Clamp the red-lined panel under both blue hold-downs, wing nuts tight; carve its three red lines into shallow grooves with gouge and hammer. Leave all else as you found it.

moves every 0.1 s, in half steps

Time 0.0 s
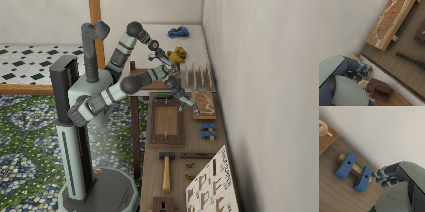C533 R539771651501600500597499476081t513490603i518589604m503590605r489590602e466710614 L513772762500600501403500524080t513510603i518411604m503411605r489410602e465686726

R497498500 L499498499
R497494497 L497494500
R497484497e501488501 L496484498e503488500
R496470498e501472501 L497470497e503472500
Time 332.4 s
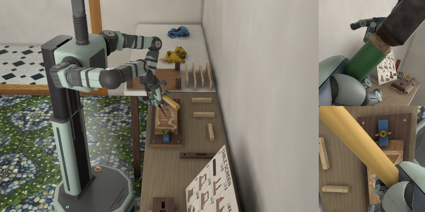C533 R513739650579531553476595481000t493534601i517533556m504534555r493530549e447680578 L489765656460520411415529544000t510463602i516468559m504469557r492470549e491718751

R417328485m501500498r498504501 L493492501
R456426499m501500497 L494486502
R497490500m502500496r498504501 L504496502
R521522500m502501495r498503498 L510510499
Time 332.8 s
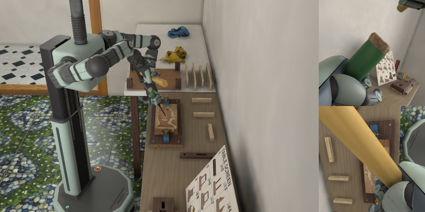C533 R502717648580530553478595480000t493533601i517533555m505534555r491532552e439666576 L488764657460520411415529544000t510463602i516468559m504469557r492470549e491717752

R565628509m501501494r499502496 L504510499
R587700516m500501494r501501494
R511544503e517534504
R422338484m499501500r502500498 L496498501
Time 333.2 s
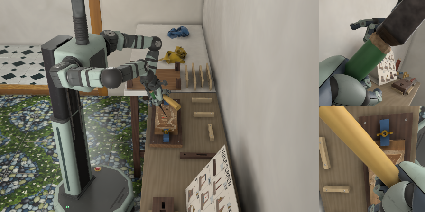C533 R514739650579531553476595481000t493533602i517533556m505533554r491531550e447679579 L489765656460520411415529544000t510462602i516468559m505469557r492470549e491717751

R410328489m498502500r502500497 L487490506
R446432508m498503499r502500494 L481482512
R487524528r501501494 L479490524
R503560540m499502497 L477504534
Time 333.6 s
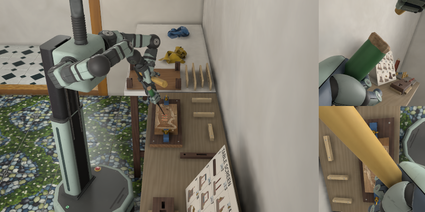C533 R501721651580530553478595480000t493533601i517533555m503534555r493531551e441667578 L485763659460520411415529544000t510463602i516468559m504469557r492470549e489716755

R505556530m501502496r500501494 L480510526
R501530513 L485510510
R496510498 L489506499
hold
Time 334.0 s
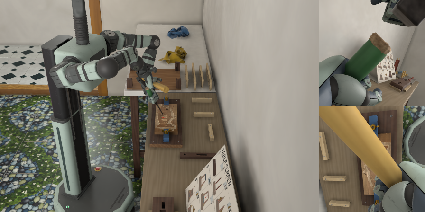C533 R503730655580530552478595480000t493533602i517533555m504534555r492531550e445671581 L483765663460520411415529544000t510463602i516468559m504469557r492470549e488717756

hold
hold
R476454500498500504500
R466438498 L499500501
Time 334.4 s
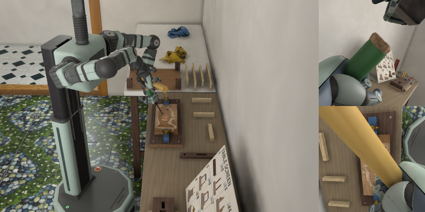C533 R502726655580530552477595479000t493533602i517533555m504534555r492531550e444668581 L483765662460520411415529545000t510463602i516468559m505469557r492470549e488717756

R524562508e533548516
R578680516e576628534
R521546500500500506500m500500499r499503500e519532510 L506502498
R433344479m501500498r498504501e438398475
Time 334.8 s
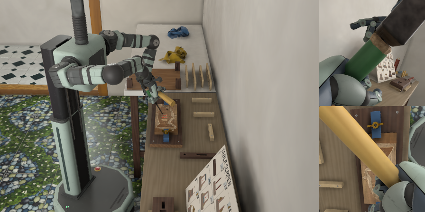C533 R508739657579532553475595479000t494533601i517533556m504534555r492530549e449677584 L484765663460520411415529544000t510463602i516468559m504469557r492470549e488717756

R418332480m501501497r498505502 L492492500
R451426493m501501495r499503498 L487486498
Rr499502496 L497496497
R518522500m500501495r500501494 L509508498499500501500
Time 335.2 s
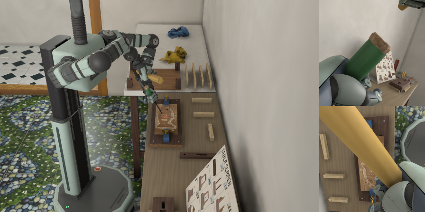C533 R497718654579531552477595478000t493533602i517533555m505534555r491533553e441663581 L482764662460520411415529544000t510463602i516468559m504469557r492470549e488716756

R567630510 L506508498
R590702517e580638533 L499502499
R513546502
R423340483m500501500r501500498
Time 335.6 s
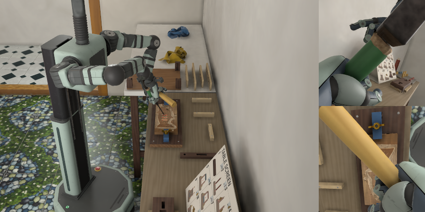C533 R509740656578533553475594479000t493533602i517533556m505533554r491532550e450678584 L485765662460519410415529544000t510463602i516468559m504469557r492470549e488717756

R415326482r502500497 L489492499
R454426493m500502498r503500494 L492488500
Rr502501494 L503496497
R518520500m500502497 L510508499
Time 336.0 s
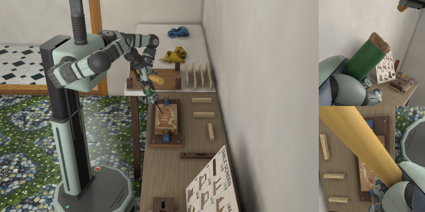C533 R498718654579531552477595478000t493533602i517533555m505534555r493531551e441664581 L483764662460520411415529544000t510463602i516468559m504469557r492470549e488716756

R565628509m500502496r500501494e558586520 L503508500
R588702518e582640534
R513544502 L497502500
R423336483m500501499r498502500
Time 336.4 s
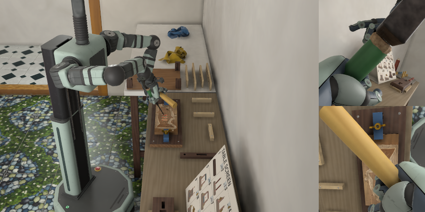C533 R510740656579532553475595479000t493533601i517534556m505534554r493530549e450678584 L485765662460519410415529544000t510463602i517468559m505469557r492470549e488717756

R415328482r497504501 L494494500
R455428495m500501497r497504500 L496490501
R497488497r498503499 L504498499
R518518500m500502495r500502495 L507510499
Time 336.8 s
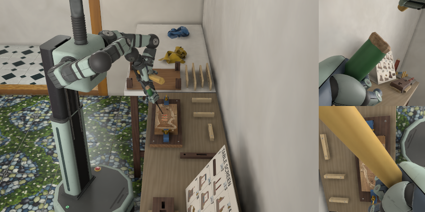C533 R499718654579531552477595478000t493533601i517533555m504534555r490533553e441664581 L484764662460520410415529544000t510463602i516468559m505469557r492470549e488716756

R560626511m500501495r502501494e558586520 L501508499
R585700518
R513542502
R425338481m500501500r500500499
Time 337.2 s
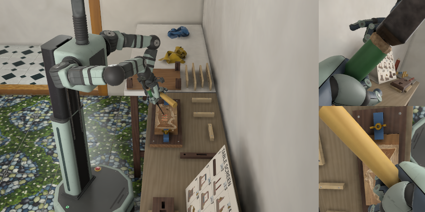C533 R510740656579532553475595479000t493533601i517534556m504533554r492531550e450678584 L485765662460519410415529544000t510463602i517468559m505469557r492470549e489717755

R417328482r500501498 L496494501
R459428493m500502498r500501494 L497488500
Rm501502497r501501494 L506496498
R518520500m501502496 L509510498
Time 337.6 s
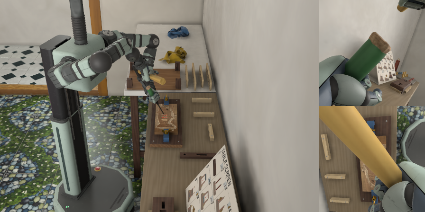C533 R499718654579532552477595478000t493533602i517533555m505534555r492531551e441664581 L485764662460520410415529544000t510463602i516468559m505469557r492470549e489716756

R563626511e558588520
R587698519
R511542503
R423338483m499501499r499502500 L499498499
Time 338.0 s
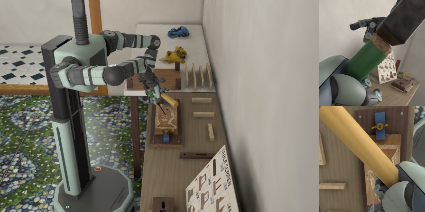C533 R511740656578533553475594479000t494533602i517533556m505534554r493530549e450678584 L487766662460519410415529544000t510463602i516468559m504469557r492470549e489717755

R419328484r498504501 L494492500
R461428495m499501497 L497488503
R501488499m499501496 L508496500
R523520501m500501495r500502496 L513510499
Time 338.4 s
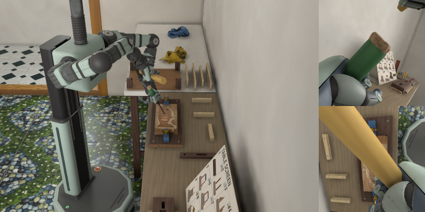C533 R501718654579531552477595478000t493533601i517533555m504534555r491532552e442664581 L486764662460520410415529544000t510463602i516468559m504469557r492470549e489716756

R565628509r500501494e558588520
R585700518 L496502498
R510544502
R423336483m501501500r501501499 L497498500
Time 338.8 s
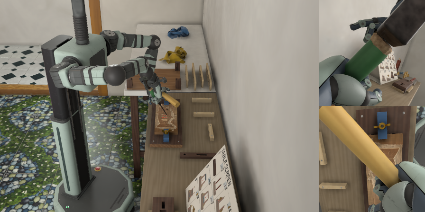C533 R513740656578533553475595479000t493533601i517533556m504533554r491531550e450678585 L489766662460519410415529544000t510463602i516468559m504469557r492470549e489716755

R419328484m501502499 L494490502
R462426499r502502495 L496486504
Rm501502497r502502495 L507498502
R521520503m500502496r502501494 L511510501
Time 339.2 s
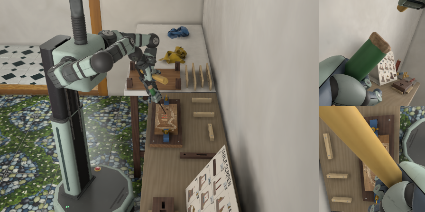C533 R503718655579531552477595478000t493533602i517533555m505534555r493532552e442665582 L488764663460520410415529544000t510463602i516468559m504469557r492470549e489715756

R565628509r500501494e555588520 L504510499
R587700516 L496502498
R510544502
R420336483m500500499r498502500 L496498498
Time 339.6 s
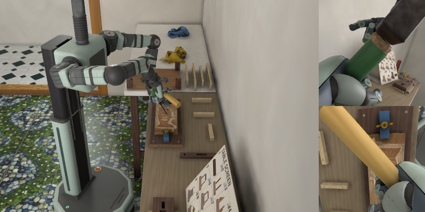C533 R514740657579532553475595479000t494533601i517534556m505534554r493530549e451679586 L490765662460519410415529544000t510463602i516468559m505469557r492470549e489716755

R405324480r498504500 L483486499
R435422491m499501497r498503499 L472472498
R466500492m499502496r499503498 L458466492
R475528493r500501495 L446472487e494498511
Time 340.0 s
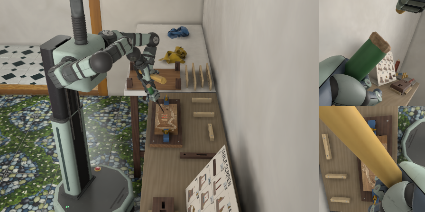C533 R500719654579531552477595478000t493533601i517533555m504534555r490532552e441665581 L483761662460520410415529544000t510463602i516468559m505469557r492470549e488714757

R483532493m500502495r501501494 L459488491
R493522498 L480502496
R496510501e511518501 L490504498499502499500
Re508510500
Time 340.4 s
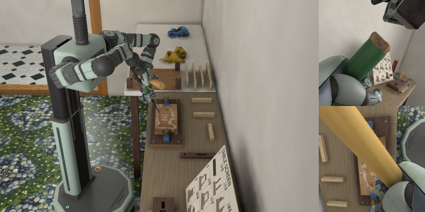C533 R499725653579532552477595478000t493533601i517533555m504534554r491532551e443668580 L478760661460519411415529545000t510463602i516468559m504469557r492470549e488715757

Rm501500499r501500497
Rm501501499r501500496
Rm501501498r501501494
Rm501502497
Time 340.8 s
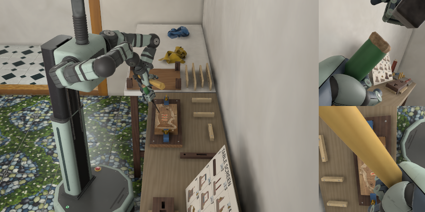C533 R499725653579532552477595478000t493533602i517533555m505533555r492531551e443668580 L479760661459519411416529545000t510463602i516468559m504469557r492470549e488715757

R495496497m500502496
Rr500501494
hold
hold
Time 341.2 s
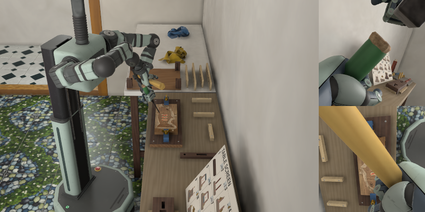C533 R498725653579532552477595478000t493533602i517533555m505533555r492530550e443668580 L479760661459519411416529545000t510463602i516468559m504469557r492470549e488715757

B501499504
B504496516
B508491533
L499500499 B511487549
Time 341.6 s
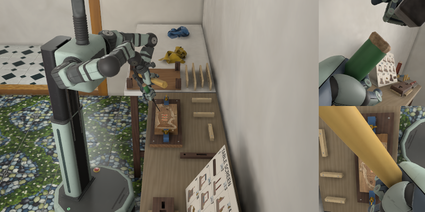C533 R501724658576532557478595476000t493533602i517533555m505533555r492530550e448668580 L480760664466519408413530539000t510463602i516468559m504469557r492470549e485715759

B514485560
B515484565
B516484566
B515484563
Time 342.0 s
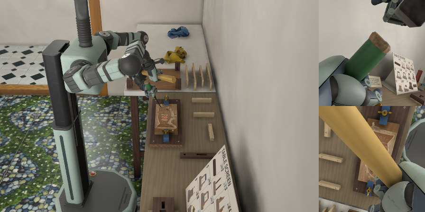C533 R506725670563532571483595473000t493533602i517533555m505533555r492530550e469668584 L485760672484519403407529521000t510463602i516468559m504469557r492470549e470716767

B512486555
R495496497503500503500 B509490542
B506494525
B502498509
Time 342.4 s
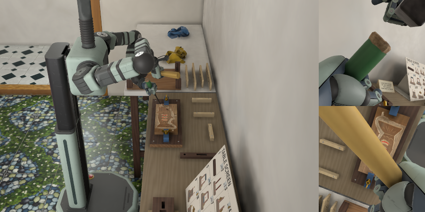C533 R508724678555531577486595472000t493533602i517533555m505533555r492530550e482668588 L486760677495519402405529511000t510463602i516468559m504469557r492470549e460716771

hold
hold
hold
hold
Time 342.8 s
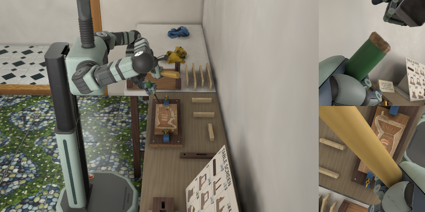C533 R507724678555531577486595472000t493533602i517533555m505533555r492530550e482668589 L486760678495519402405530511000t510463602i516468559m504469557r492470549e460716771

R498496480498504507500 L501492501504504499500
R498496464492510509500 L502486509507506499500
R495496446487514512500 L505478517510510499500
R493496429481520517500 L504472523514516498500
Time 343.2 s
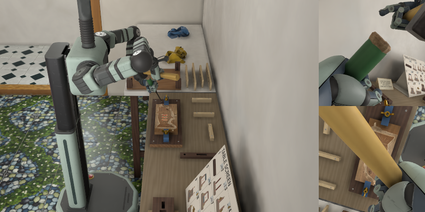C533 R507725669560539570479592466000t493533602i517533555m505533555r492530550e481666586 L487757681489524404406529518000t510463602i516468559m504469557r492470549e458710773

R494498409476526521500 L510468529520522498500
R496500396473530524500e469460480 L514470533524524497500
R496504391473530527500e460452479 L517478541527528494500
R498508389476532530500e461458484 L518486548530532492500
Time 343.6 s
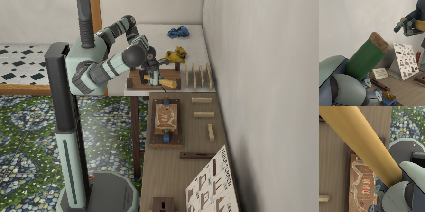C533 R507727646565561546457579456000t493533602i517533555m505533555r492530550e474658582 L490753689472541413413526541000t510463602i516468559m504469557r492470549e451694778

R498514392478532530500e470472484 L520498552532534490500
R499516394480532531500e477478489 L520510552532536488500
R499522394481530533500e482482495 L521522551532536485500
R501528392483530532500e490492498 L520532552531536483500
